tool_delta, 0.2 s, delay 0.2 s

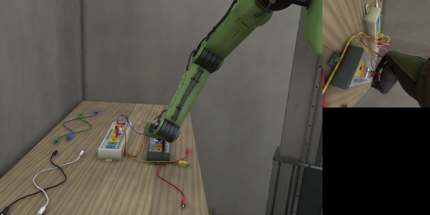R 18 462 1223, 40 45 80, -88 -5 47, 2, tips 17 35 106, 19 57 108, 6 46 62, -10 44 55. Base. Camera 543, 1 27 96, 100 -4 0

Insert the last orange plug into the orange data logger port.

R506500503504500503498t501509495i501491495m500500500r500500500
